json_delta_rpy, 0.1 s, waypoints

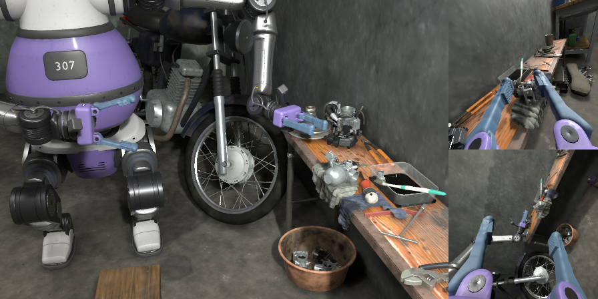R 500 173 221, 5 100 -7, 8 -7 -99, 100. L 406 660 126, 86 50 -4, 50 -86 5, 40. Camera 1535 204 615, -89 16 -42, 19 98 -3

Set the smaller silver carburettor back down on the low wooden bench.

{"done": true}
